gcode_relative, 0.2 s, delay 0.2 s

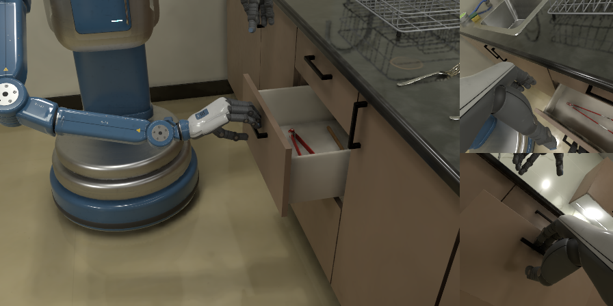R 531 402 123, -2 84 -54, -2 54 84, 42, tips 21 34 177, 30 97 178, 6 98 178, -17 98 172, -39 103 155. L 387 474 398, 26 6 -96, 82 -54 19, 136, tips 21 15 175, 30 -148 177, 6 -149 178, -18 -150 173, -40 -147 146. Camera 1848 59 933, -81 18 -55, 22 98 -1

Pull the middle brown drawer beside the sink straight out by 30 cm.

T1 G91 G1 X0.3 Y-33.5 Z0.7 A0.0 B0.0 C0.0 S40.8
T1 M100 (index) -0.4 1.0 0.9
T1 M100 (ring) -0.3 1.2 1.0
T2 G91 G1 X0.0 Y-0.2 Z0.0
